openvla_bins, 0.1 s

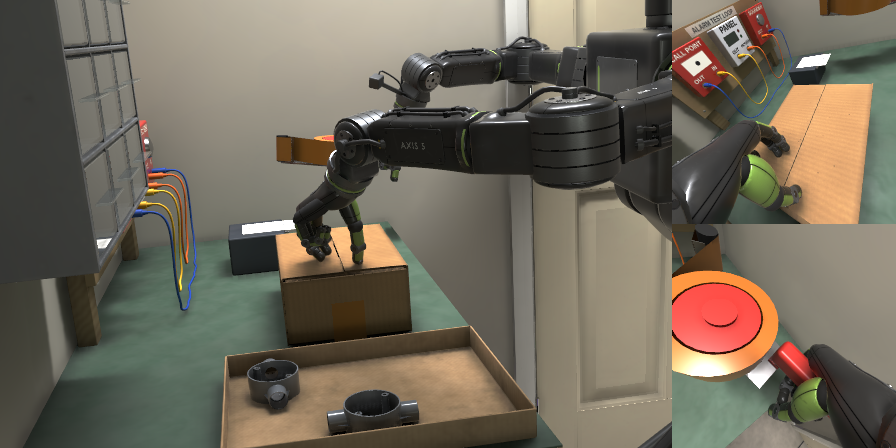R 105 -101 1628, 1 100 -9, -55 8 83, 0, tips 14 23 127, 20 30 101, 6 32 77, -8 26 74, -18 27 77. L 5 43 1171, 21 88 42, 79 10 -61, 48, tips 15 -15 125, 23 -78 125, 6 -78 126, -10 -40 66, -22 -39 60. Base. Camera 450, -8 -97 -24

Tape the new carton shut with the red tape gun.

119 116 116 132 110 130 0 128 128 128 128 128 128 128 128 128 128 128 128 128 128 128 128 128 128 128 128 128 137 128 128 128 128 128 128 128 128 128 128 128 128 128 128 128 128 128 128
